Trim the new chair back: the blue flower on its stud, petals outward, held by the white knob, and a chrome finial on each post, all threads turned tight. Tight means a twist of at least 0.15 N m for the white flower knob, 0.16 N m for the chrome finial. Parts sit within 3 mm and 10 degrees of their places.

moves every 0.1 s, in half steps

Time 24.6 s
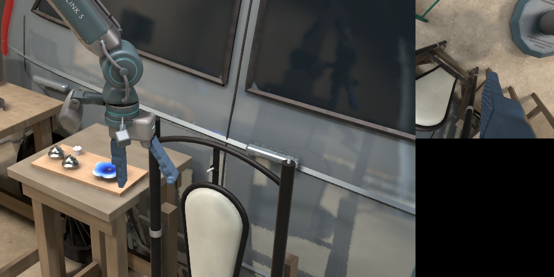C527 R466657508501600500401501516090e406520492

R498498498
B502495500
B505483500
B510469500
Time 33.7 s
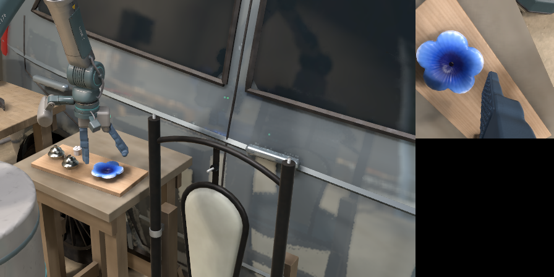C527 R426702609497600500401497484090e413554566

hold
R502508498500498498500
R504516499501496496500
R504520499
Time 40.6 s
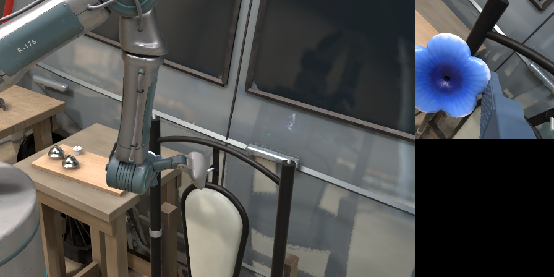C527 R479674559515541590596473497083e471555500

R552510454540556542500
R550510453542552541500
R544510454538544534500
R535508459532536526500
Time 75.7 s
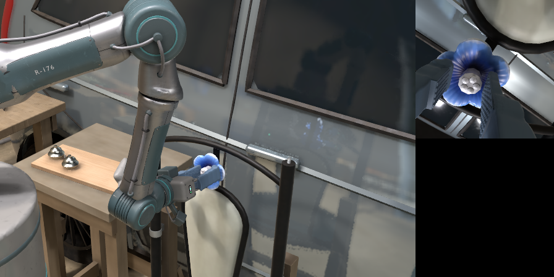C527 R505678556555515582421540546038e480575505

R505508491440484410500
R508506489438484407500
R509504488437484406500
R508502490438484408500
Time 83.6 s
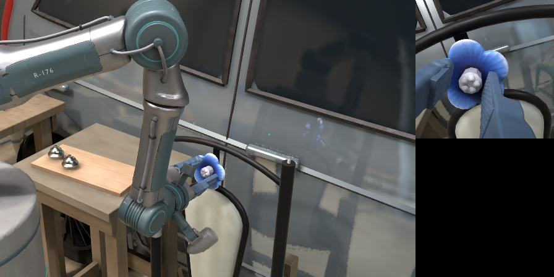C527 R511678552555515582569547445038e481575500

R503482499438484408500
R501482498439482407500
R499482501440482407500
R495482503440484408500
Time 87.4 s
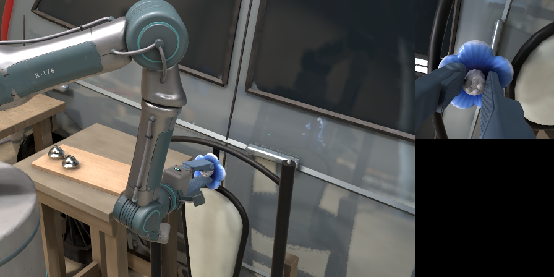C527 R508679554556514582486599493024e481576502

R486494506562516595500
R488492506561516594500
R490490506563516593500
R492488506561514588500
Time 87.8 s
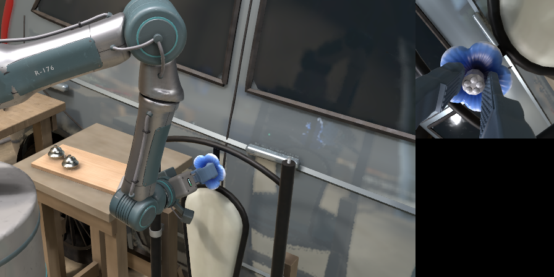C527 R506678556555515582425551542026e480575504

R496490501539510556500
R498494499515504521500
hold
hold
R498498499500500500517
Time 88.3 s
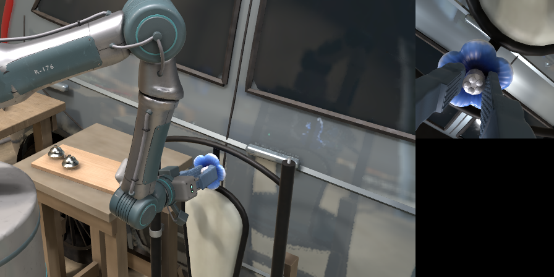C527 R506677556555515582419533548024e479574505

hold
hold
hold
hold
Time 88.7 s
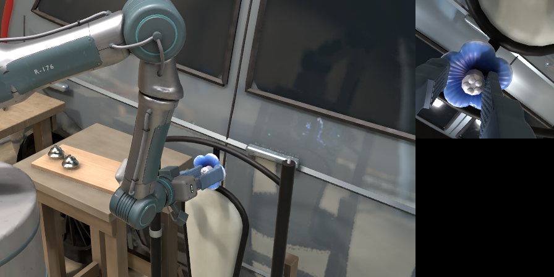C527 R506678556555515582419533548042e479574505

hold
R496496498
R493496495
R488496493
R484496486
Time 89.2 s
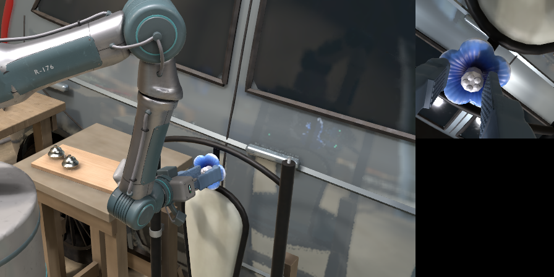C527 R505677555555515582419533548042e479574504

R481496479499498497500
R471494467491494492500
R456492460477488483500
R438492461460474470500
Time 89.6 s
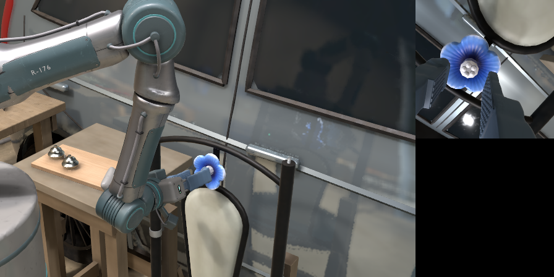C527 R497677548551521583420546538042e480572497

R423494470447460460500
R415496488447452457500
R412500511450444460503
R411506534456438465500
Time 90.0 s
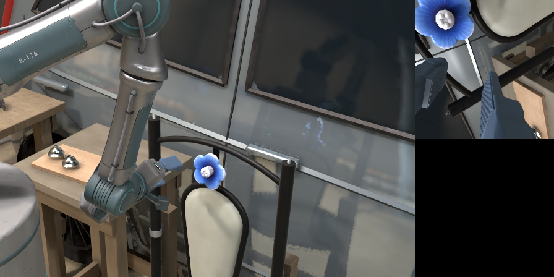C527 R479677547529541587435574486045e475559492

R414510549460436469500
R416512558463434471500
R416512562466434472503
R416512564470432472500
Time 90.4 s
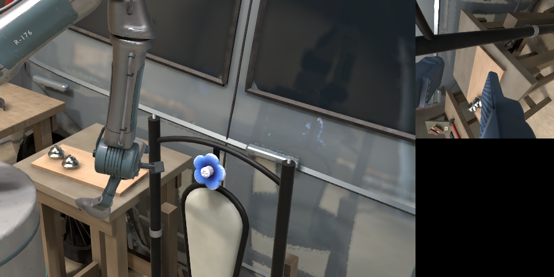C527 R464680559502559581465576446048e464547507

R415512565471430472500
R413512565474430469500
R411512568478428470504
R410512570482424469500
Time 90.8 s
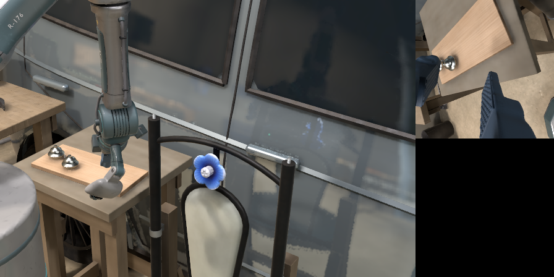C527 R445683574478576561518565426052e448540527

R411510570486422467500
R411506569489420466500
R413504568495418466503
R421504566500414468500
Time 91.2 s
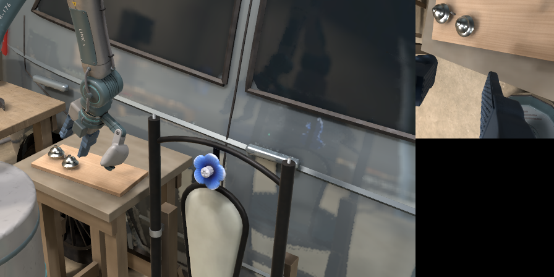C527 R424685592469589535578544456055e429538544

R431504563504412468500
R443504560507410469500
R451504555507408471503
R463508554508408472500
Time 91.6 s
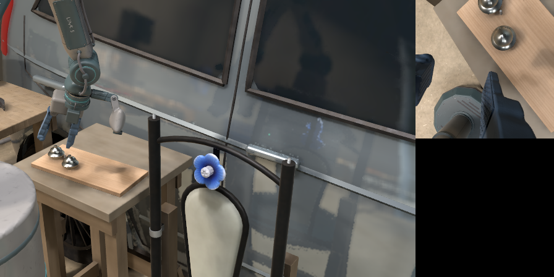C527 R412687605473595518595523520058e415540554

R474512554508408473500
R482518553508408475500
R487524553505408475500
R495530553505406475500
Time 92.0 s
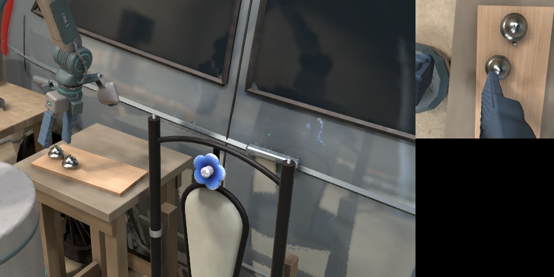C527 R408692618484599506561505579058e406547563

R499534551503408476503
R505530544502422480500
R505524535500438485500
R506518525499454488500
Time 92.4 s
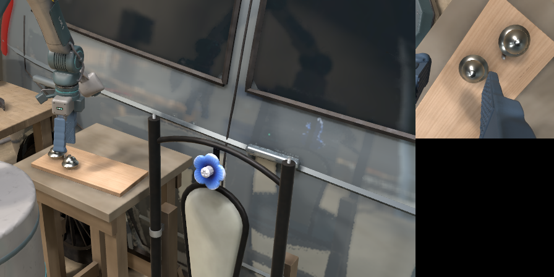C527 R409698627496600500510500600061e401557570

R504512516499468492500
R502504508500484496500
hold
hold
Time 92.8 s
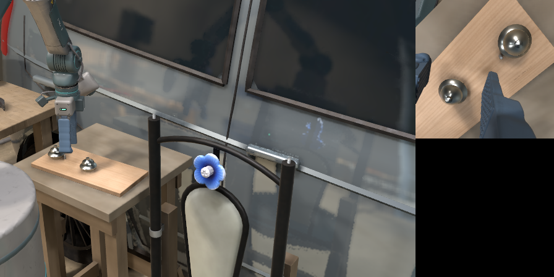C527 R410700629499600499499501600061e400560572

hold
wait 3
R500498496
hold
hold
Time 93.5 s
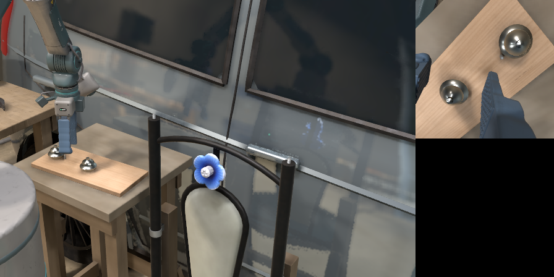C527 R410700629499600499499501600061e400560572

hold
R514498496
R530498492
R544498489
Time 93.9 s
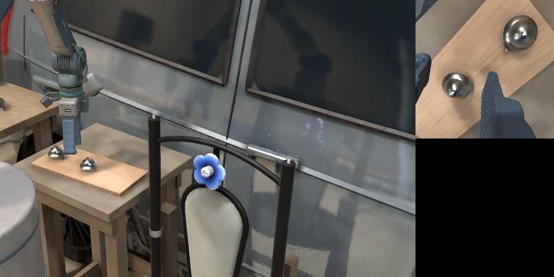C527 R414700628499600499499501600061e402560572

R548502489
R542512491
R532526490
R518540494
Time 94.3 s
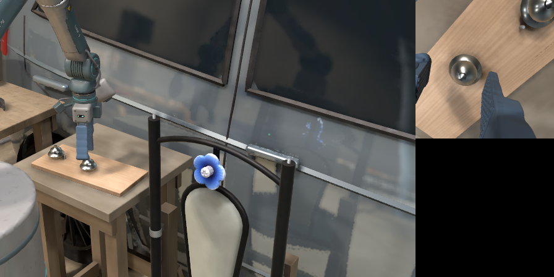C527 R422704626499600499499501600061e408562572

R506548496
R498542498
R498532496
R498518494
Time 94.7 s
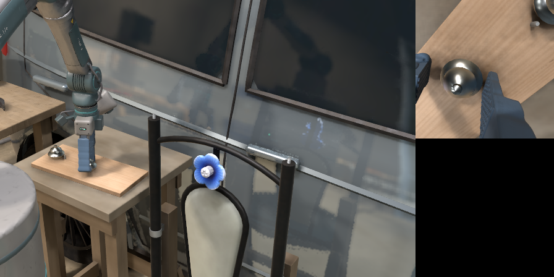C527 R423714626499600499499501600061e409569575

R500508492502500500460
R500500494502500500460
R500498496500500500460
R498496498500500500460
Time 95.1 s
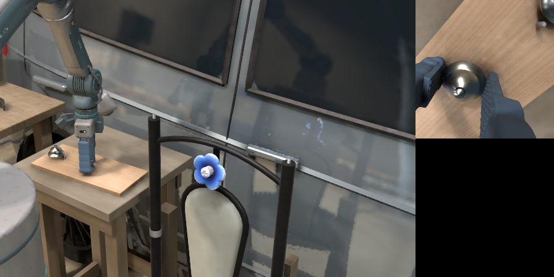C527 R423714625499600500499500600046e410570575

R498498498500500498490
R498500498500500500490
R498500498500500500490
hold
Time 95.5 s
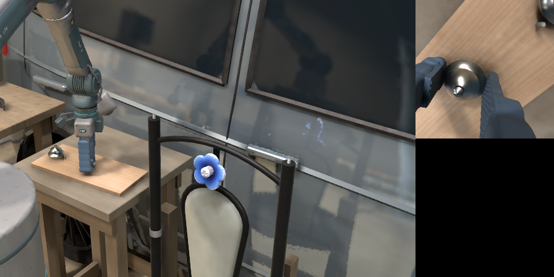C527 R423714625500600499499501600045e409570575

hold
hold
hold
hold
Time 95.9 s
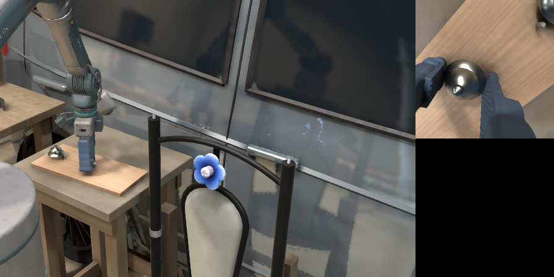C527 R423713625500600499499501600045e409570575

R498502500502500500510
R498504500502500500507
hold
hold
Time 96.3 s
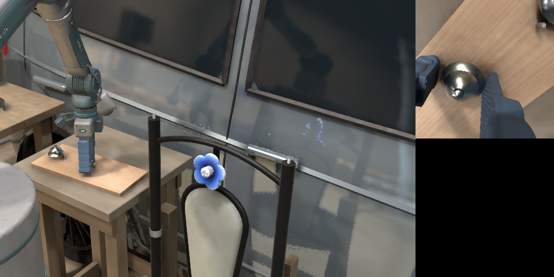C527 R423714625500600498499502600052e409570575

hold
R500496498
R500498500
R500500500
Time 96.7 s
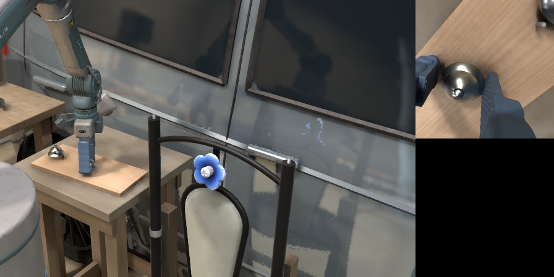C527 R423714625500600499499501600052e409570575

R500502498502502500460
R500500496502502500460
R500498496500500500460
R500498498498500500490
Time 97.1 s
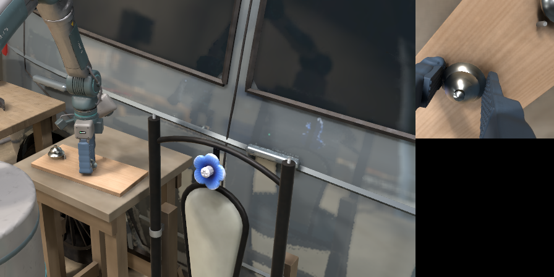C527 R423715625500600500499500600046e409570575

R500498498500500500490
R500498498500500500490
hold
hold
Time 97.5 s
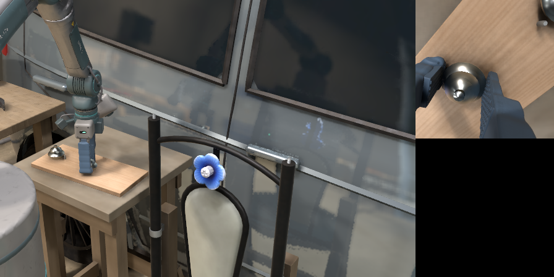C527 R423715625500600499499501600046e409570575

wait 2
R500488498
R500476498
R500456498500494500500
R500440498500484500500
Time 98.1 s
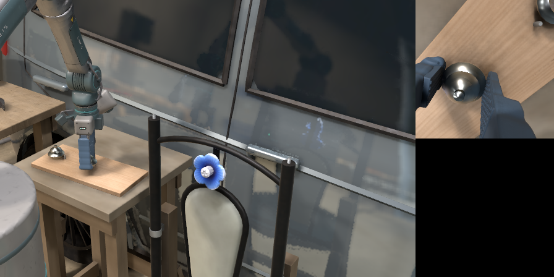C527 R423712625500600499499501600046e409567573

R502430498500454502500
R505428492500420502500
R512428488502404502500
R520428480501402503500
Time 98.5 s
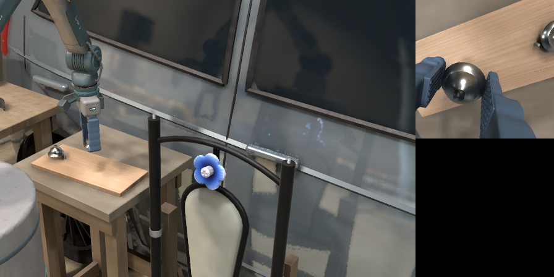C527 R425695624500600500448500586046e409555567

R533428473500404504500
R542430465497404503500
R549430459500402503500
R553432456499402503500
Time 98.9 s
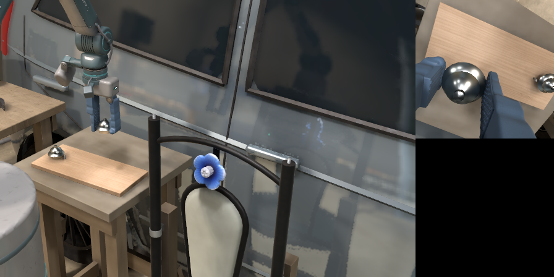C527 R433680617498600500404498529046e413544558

R554432453501402502500
R553432455500402502500
R551432455500402502500
R549432459502402500500
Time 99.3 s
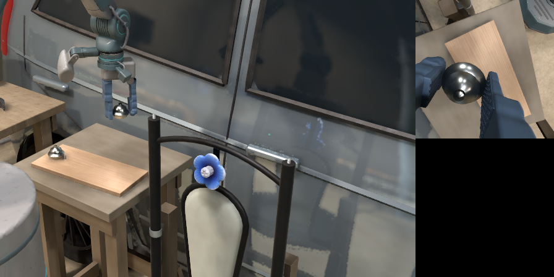C527 R444667608497600499407497465046e417534547

R548430458502402501500
R548428453503402500500
R552432453503402500500
R552440452502402499500
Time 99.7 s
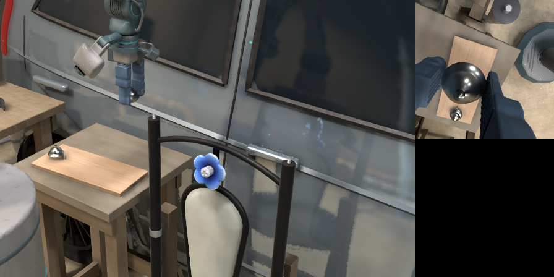C527 R455653598497600500455499411046e418526535

R555452449502402499500
R556460446502404498500
R552472450502418498500
R542480459500432498500
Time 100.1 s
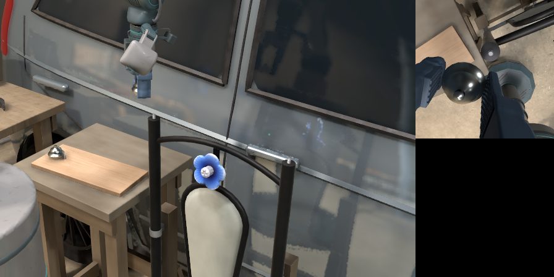C527 R469643586498600500532501405046e421522527

R529488470499450497500
R519490478499466497500
R510494487501482498500
hold
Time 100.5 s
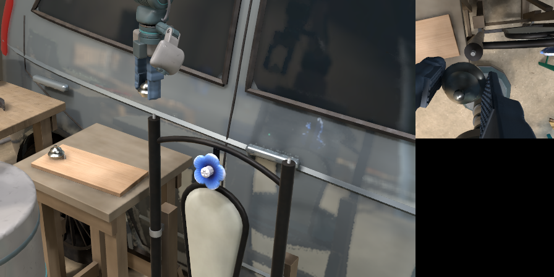C527 R474641581499600499556500417046e422521524

hold
hold
hold
hold
R494496498
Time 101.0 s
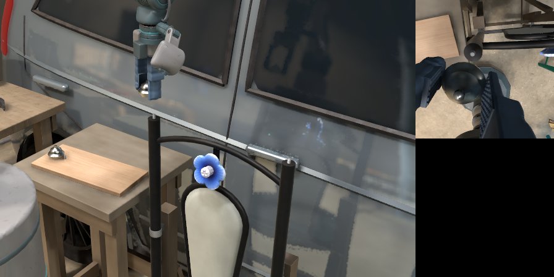C527 R474641581500600500557500418046e422521524

hold
hold
hold
R505508503
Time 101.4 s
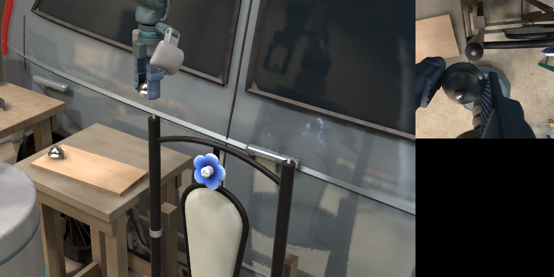C527 R474641581500600500557500418046e422521524

R510520510
R514534512
R514540512
R508536506
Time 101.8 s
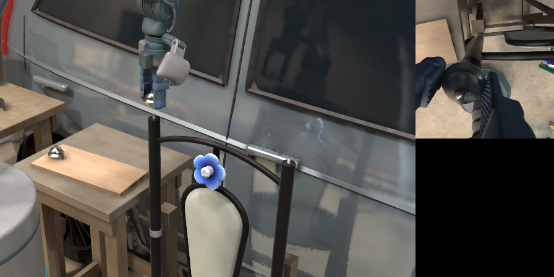C527 R477649584499600500557500418046e426526528

R502528501
R498520499
R498514499
R497508498
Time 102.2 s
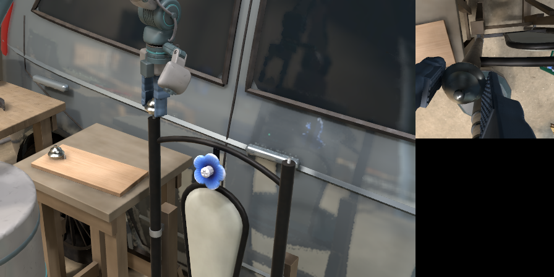C527 R478654584499600500557500418046e429528531

hold
hold
hold
R498500499
R498502499
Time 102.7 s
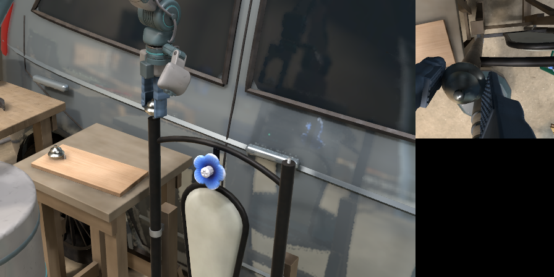C527 R477655584500600500557500418046e429528531

R498504499
R497504498
hold
hold
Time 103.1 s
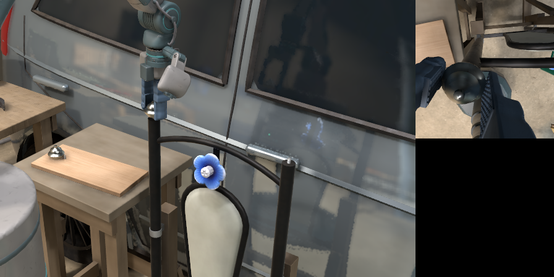C527 R477656584500600500557500418046e429529531

hold
R498500499
R497504498500508500500
R490504493498546499500
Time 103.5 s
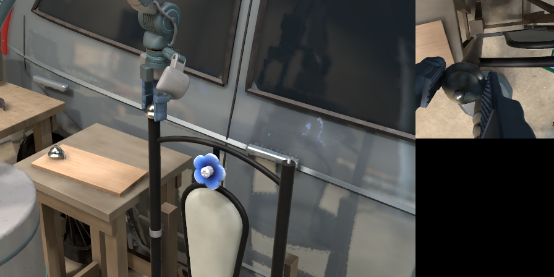C527 R477657584499600499555500417046e430529532

R481500492499588497500
R477498493498608499500
R476498498500610500500
R476498503498610500500
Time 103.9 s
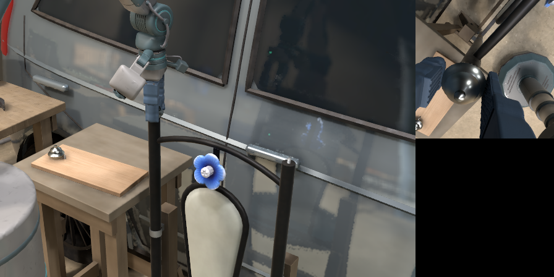C527 R473657583500600500475500403046e427527531

R477498506498610500500
R478498511500610500500
R480498513500610500500
R483498517500610500500
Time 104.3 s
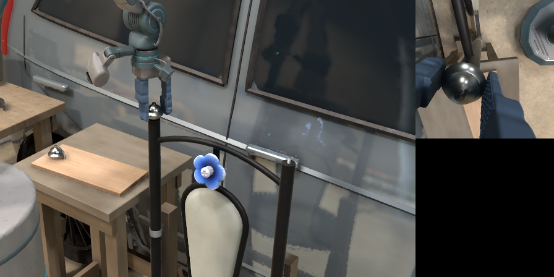C527 R469657585500600499411500454046e425527532

R487498520500610500500
R492498521500610500500
R497498522500610500500
R501498522502610498500
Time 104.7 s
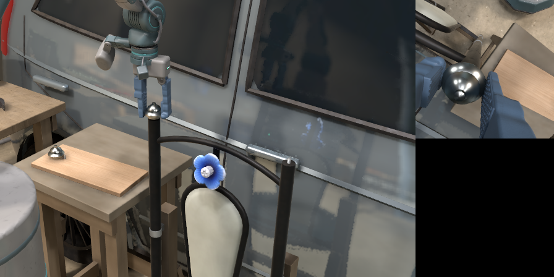C527 R468657590499600499403500526046e425529535

R505498519501608498500
R509498518501610497500
R513498516500610497500
R517500511498610496500
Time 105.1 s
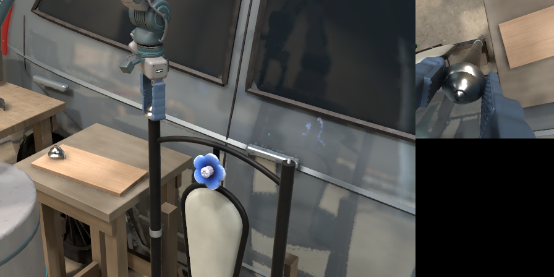C527 R471657593498600500454499589046e427531536

R517500506497610496500
R518498503497610497500
R518498499498610496500
R517498493497610496500
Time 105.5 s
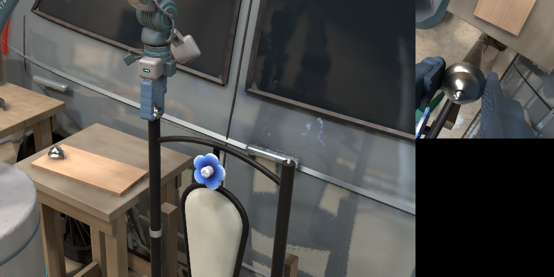C527 R476657594499600501544500590046e429532537

R515498490497610497500
R513498487496610498500
R512498483496610499500
R506498480498610499500
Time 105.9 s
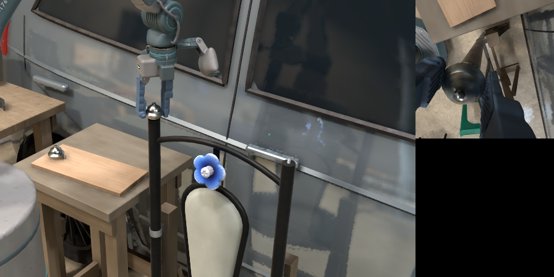C527 R479657591500600500596500528046e431532536

R502498479498610499500
R498498479498610500500
R493498480498604500500
R493498487498564499500
